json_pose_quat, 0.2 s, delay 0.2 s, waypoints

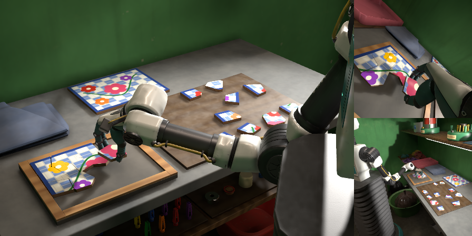R 568 -308 912, 13 -8 -99, 85 -50 15, 46, tips 16 15 125, 24 75 126, 7 77 126, -10 43 55, -22 42 51. Base. Camera 136 660 1599, 23 -84 -49, -97 -26 -1
{"arm": {"position": [0.568, -0.308, 0.912], "rotation": [0.069, 0.865, 0.495, 0.035], "gripper": 0.046, "thumb": [0.016, 0.015, 0.125], "index": [0.024, 0.075, 0.126], "middle": [0.007, 0.077, 0.126], "ring": [-0.010, 0.043, 0.055], "little": [-0.022, 0.042, 0.051]}, "base": [0.000, 0.000, 0.000]}

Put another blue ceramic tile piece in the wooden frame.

{"arm": {"position": [0.588, -0.266, 0.904], "rotation": [0.076, 0.865, 0.495, 0.040], "gripper": 0.032, "thumb": [0.016, 0.024, 0.124], "index": [0.024, 0.071, 0.125], "middle": [0.006, 0.072, 0.125], "ring": [-0.010, 0.044, 0.055]}, "base": [0.000, -0.001, 0.000]}
